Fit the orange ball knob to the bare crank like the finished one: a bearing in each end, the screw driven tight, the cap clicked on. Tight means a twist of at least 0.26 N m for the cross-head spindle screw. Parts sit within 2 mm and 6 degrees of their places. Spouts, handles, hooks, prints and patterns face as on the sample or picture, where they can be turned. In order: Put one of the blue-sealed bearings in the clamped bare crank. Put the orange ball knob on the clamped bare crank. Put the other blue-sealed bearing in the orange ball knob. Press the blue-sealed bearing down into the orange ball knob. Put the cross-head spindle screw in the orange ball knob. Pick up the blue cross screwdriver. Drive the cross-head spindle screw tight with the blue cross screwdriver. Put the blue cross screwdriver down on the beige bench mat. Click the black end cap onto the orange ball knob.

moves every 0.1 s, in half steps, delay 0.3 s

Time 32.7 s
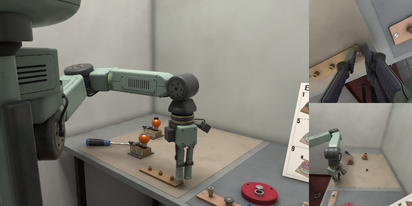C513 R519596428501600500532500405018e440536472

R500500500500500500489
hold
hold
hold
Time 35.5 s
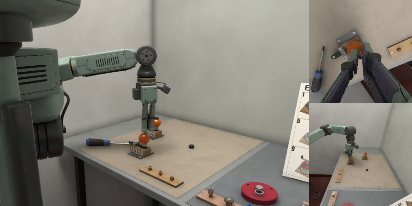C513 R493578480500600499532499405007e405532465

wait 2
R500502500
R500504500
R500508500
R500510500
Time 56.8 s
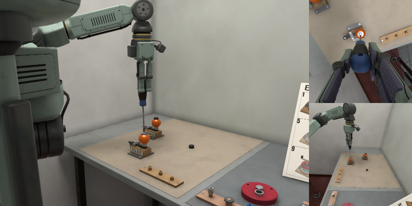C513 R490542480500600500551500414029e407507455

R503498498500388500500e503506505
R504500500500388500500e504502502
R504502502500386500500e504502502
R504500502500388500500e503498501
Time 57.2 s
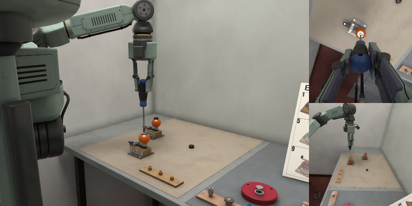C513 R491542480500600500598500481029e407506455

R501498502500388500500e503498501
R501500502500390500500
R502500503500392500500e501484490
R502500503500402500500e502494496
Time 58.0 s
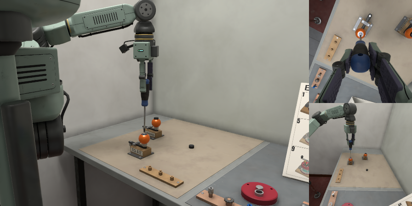C513 R492543481500600500509500600029e409504454

R500512500500504500500
R500508500499528498500
R500508500497556499500
R499508498497582499500e500542526
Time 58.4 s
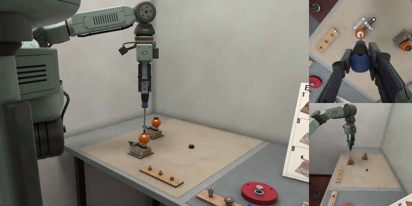C513 R492544481500600500496500600029e408503453

R498508497499596498500
R498508497499604498500e500534519
R499508498497606499500
R499508498498606501500
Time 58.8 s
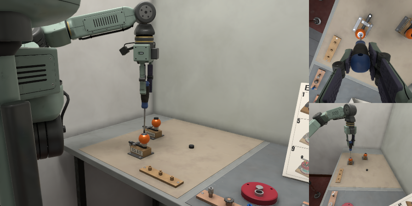C513 R492544480500600500532500595029e408508456

R497508499498606501500e501526513
R496508500497608499500e497516507
R496508500497606499500e494508502
R496508500498604501500e497508502
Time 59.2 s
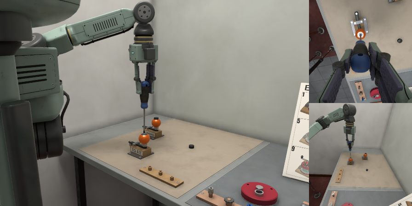C513 R491544480500600501588500548029e409514460

R496508500498606501500e497502499
R497508502498608501500e498506501
R498508504498606501500e498504501
R498508504498606501500e499506503
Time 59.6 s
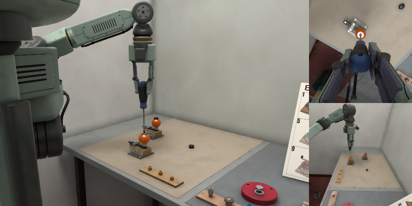C513 R491544480500600501596500473029e408516461

R499508503498608501500e498502501
R499508503498606501500e501504502
R500508504498608501500e499498498
R500508504498606501500e501504502
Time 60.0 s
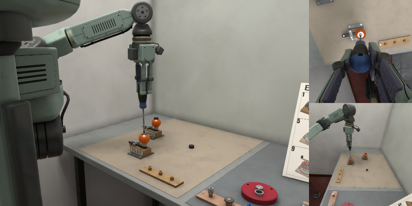C513 R490544480500600500550500413029e408516461

R500508504498604501500e500500500
R502508503500606500500e502506503
R502508503500606500500e500500500
R504508502500608500500e503508505
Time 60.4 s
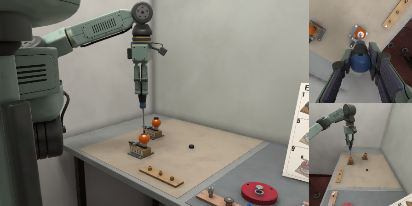C513 R490544481500600500475500403029e408516461

R504508502500604500500e503506505
R504508502500592500500e504502502
R503508501500574500500e502508503
R501508502500544500500e503510505
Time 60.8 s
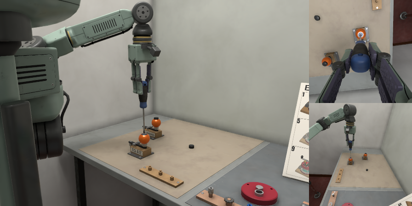C513 R491544481500600500415500447029e409516461

R501508502
hold
hold
hold
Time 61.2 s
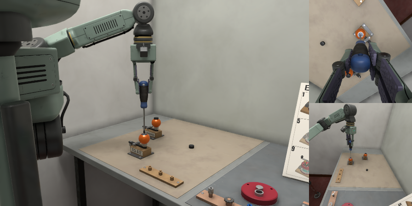C513 R491544481500600500400500496029e410517461

R500504500500498500500
R500498500500494500500
R500492500500494500500
R498488501500490500500
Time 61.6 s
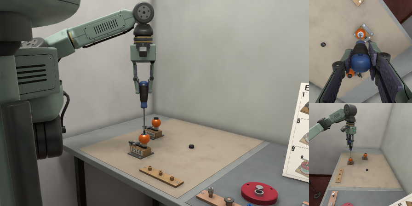C513 R491544482500600500400500497029e410517461

R498492501500466500500
R498496501500438500500
R497498499500414500500
R496498498500396500500
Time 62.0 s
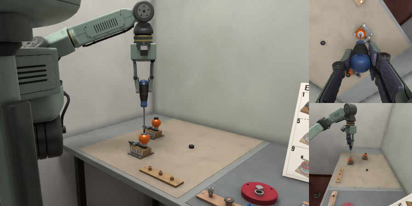C513 R491543482500600500401500489029e410514460

R496500498500392500500
R498500497500388500500e493480485
R498500497500388500500e496500498
R498500497500386500500e496498498
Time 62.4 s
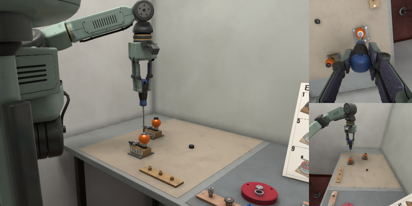C513 R490542481500600500422500438029e408509457

R500500496500388500500e497500499
R501498494500388500500e500506504
R502500496500388500500e500502500
R502500499500388500500e501502502
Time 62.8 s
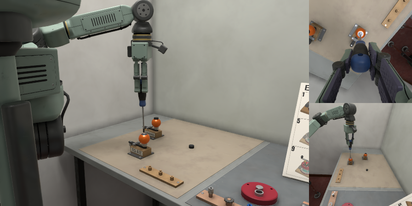C513 R490543481500600500493500400029e407506455

R501500497500388500500e500498500
R503500498500386500500e502498499
R503500498500386500500e503500501
R504500500500390500500e504502502
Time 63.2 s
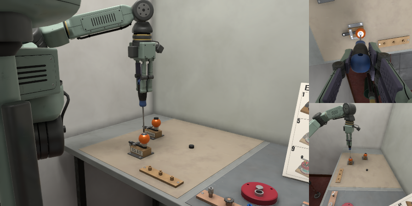C513 R490542480500600500575500434029e407507455

R504500500500388500500e505502504
R504500500500386500500e505504504
R503498501500390500500e503498501
R502500503500390500500e504500502
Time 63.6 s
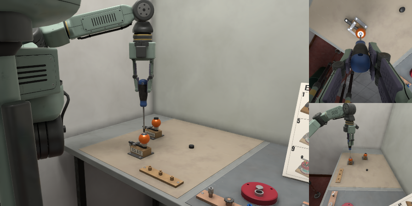C513 R491543480500600500600500500029e408507455

R502500503500386500500e502490496
R502500503500390500500
R502500503500404500500e501470480
R501502502500422500500e501496497
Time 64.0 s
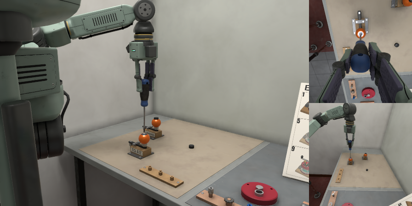C513 R492542480500600500567500574029e408507456

R500508500500456500500
R500512500500484500500
R500512500
R500510500500504500500
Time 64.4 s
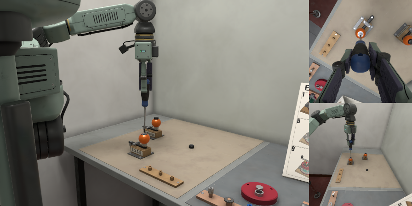C513 R492543481500600500503500600029e409503454

R500508500499528498500e499522513
R499508498497556499500e499534520
R499508498497582499500e501540523
R498508497498598501500e501538521
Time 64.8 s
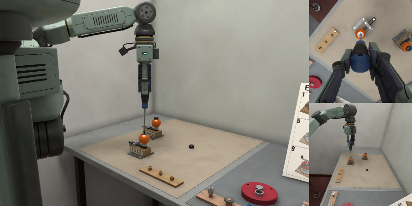C513 R492544480500600501497499600029e408504454

R498508497497604499500e501530516
R497508499497606499500e499534517
R497508499497606499500e504540521
R496508498498608501500e499522510
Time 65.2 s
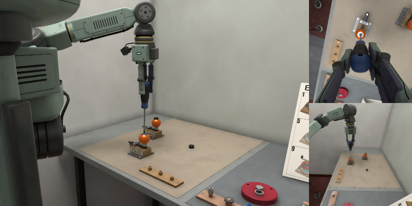C513 R492544480500600501557500582029e409511458

R496508498500606500500e496514505
R496508500497606499500e494502499
R497508502498606501500e499508503
R497508502498606501500e497502499
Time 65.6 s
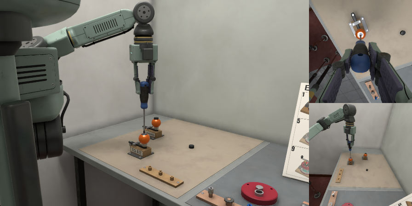C513 R491544480500600501598500520029e409516461

R497508502498608501500e499508503
R498508504498606501500e496502500
R498508504498608501500e500508504
R498508504498606501500e497500499
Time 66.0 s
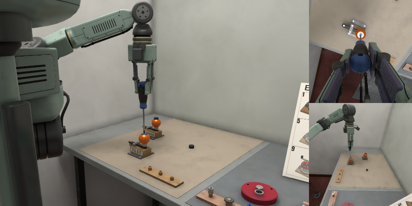C513 R490544480500600501585500447029e408516461

R499508503498606501500e499508503
R499508503498604501500e500502500
R500508504498608501500e503508505
R500508504498608501500e500500500
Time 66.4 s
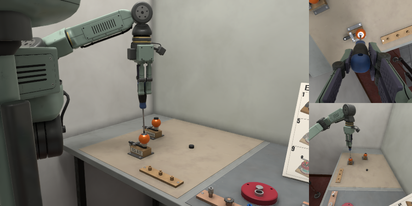C513 R490544480500600500532500405029e408516461

R502508503498606501500e502506503
R502508503500604500500e500500500
R504508502500606500500e502506503
R504508502500606500500e502498499
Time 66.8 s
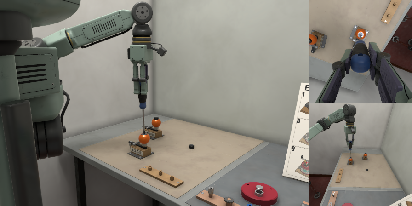C513 R490544481500600500457500410029e408516461

R504508502498592501500e503500501
R501508502500572500500
R500508500500544500500
R501508502500518500500
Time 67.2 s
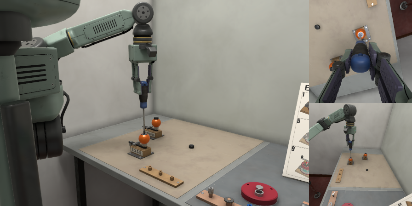C513 R491544482500600500404500471029e409516461

hold
hold
R500504500500498500500
R500498500500494500500
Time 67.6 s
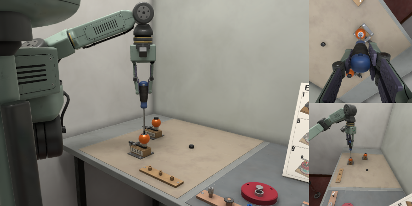C513 R491544482500600500400500497029e410517462

R500492500500494500500
R500488500500488500500
R498492501500466500500
R498496501500440500500
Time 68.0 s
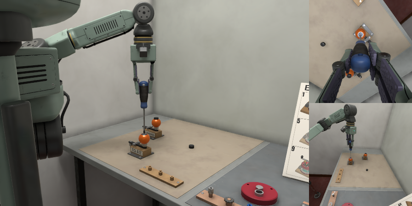C513 R491544482500600500400500495029e410517461

R497498499500414500500
R496498498500398500500
R496500498500388500500
R498500497500388500500e493480485
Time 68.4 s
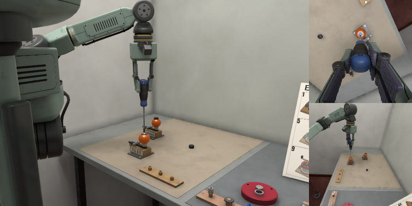C513 R491543482500600500404500471029e409514460

R498500497500388500500e495498496
R498500497500388500500e496498498
R498500497500388500500e497500499
R500498496500388500500e497500499
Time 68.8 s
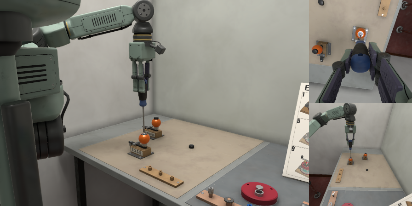C513 R490543481500600500453500412029e408507456

R502500496500388500500e500500500
R502500496500386500500e500500500
R502500496500386500500e501496497
R503500498500390500500e503500501
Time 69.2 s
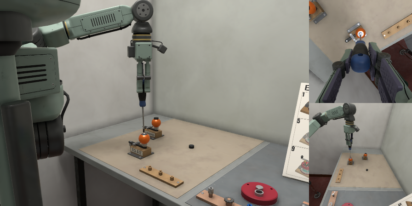C513 R490543480500600500533500405029e407507455

R503500498500386500500e503506505
R504500500500388500500e504500502
R504498500500388500500e504502502
R504498500500390500500e504498500
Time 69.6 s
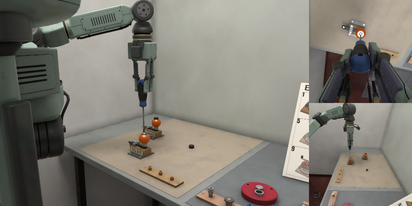C513 R491543480500600500595500470029e407507456

R504500502500386500500e503498501
R502500503500388500500e504500502
R502500503500390500500e502496499
R502500503500390500500
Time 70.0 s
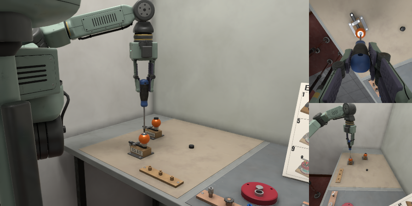C513 R491543480500600500591500541029e408507456

R501500502500404500500
R500502500500422500500e500472481
R500508500500456500500
R501510502
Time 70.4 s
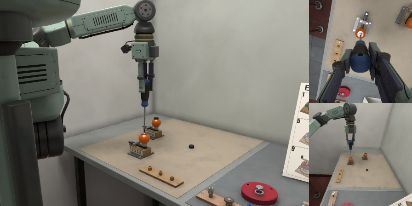C513 R492543480500600500523500597029e408502453

R498508501
R500504500
R500502500
hold
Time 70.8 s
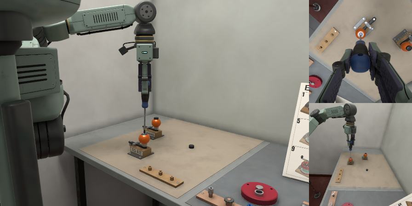C513 R492544480500600500496500600029e408501452

hold
R500504500499528498500
R499508498499558498500
R501508497500582500500
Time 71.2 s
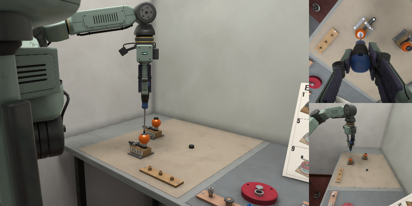C513 R492544481500600500496500600029e408501452

R500508496498596501500
R498508497497604499500e501550528
R496508498497608499500e502554529
R496508498497606499500e503550527
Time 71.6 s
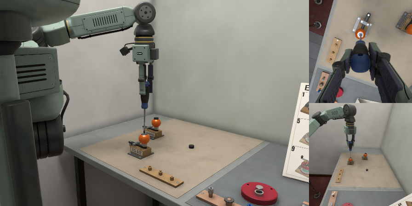C513 R492544480500600501548500588029e408507456

R496508498498604501500e503538519
R497508499498608501500e500516507
R496508500498606501500e496500498
R496508500498604501500e494502499
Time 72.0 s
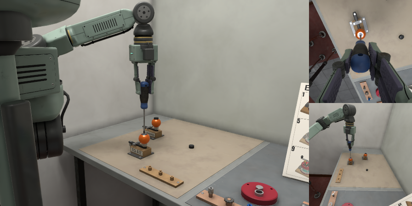C513 R491545480500600501595500530029e409516461

R497508502498608501500e497502499
R497508502498604501500e499506503
R497508502498600501500e498504501
R498508501498578501500e498494497
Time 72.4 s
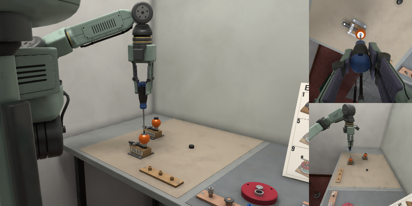C513 R490545480500600501593500463029e408516460

R499508503498552501500e502498499
R501508502498538501500
R500508500498536501500
R500508500498536501500
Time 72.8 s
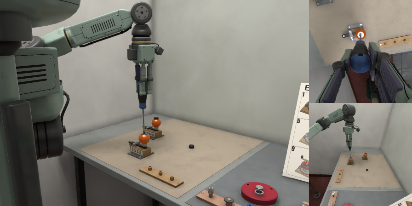C513 R490545480501600500550500414029e407515460

R500508500498536501500e500500500
R501508502498536501500e498486494
R501508502498534501500e498494497
R501508502498534501500
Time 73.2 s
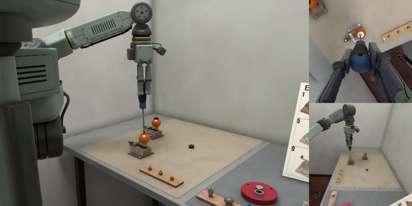C513 R490545480500600500526500404029e408517461

R500508500498536501500
R500508500498536501500
R500508500498540501500e499496498
R499508503498564501500e499496498
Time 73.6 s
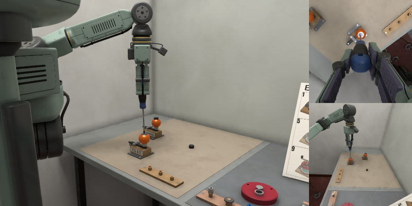C513 R490545481500600500505500400029e408516460

R500508504498590501500e500500500
R502508503498604501500e505506504
R504508502500606500500e503500501
R504508502500606500500e501502502
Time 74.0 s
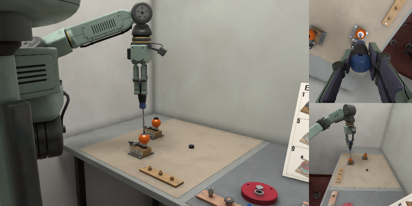C513 R490545481501600500466500406029e408516460

R504508502500600500500e502504503
R503508501500572500500e502496499
R503508501500542500500e498494497
R503508501500528500500
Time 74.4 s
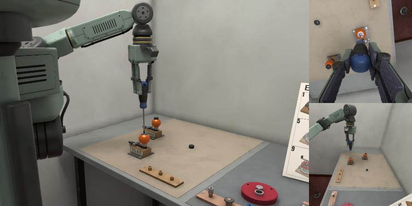C513 R491545482500600500411500455029e409516461

R501508502498524501500
R501508502500522500500
R500508500500522500500
R500508500500514500500
